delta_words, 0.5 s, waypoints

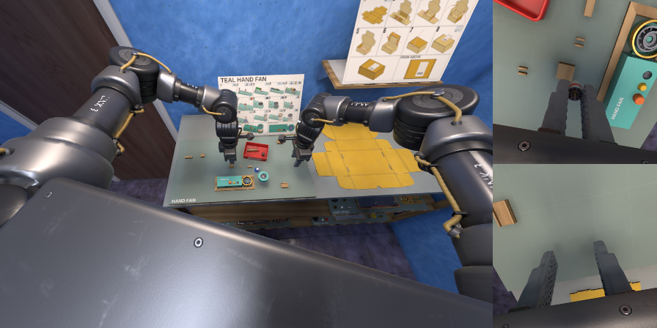R 221 626 399, 0 100 0, -6 0 100, 41. L -65 626 402, 0 100 1, 6 1 -100, 15. Base. Head 15 59. Camera 722, 0 86 52, 100 0 0

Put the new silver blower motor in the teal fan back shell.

R right 1 L right 66 down 18 near 76 tipaway 0 close 4 B500500500
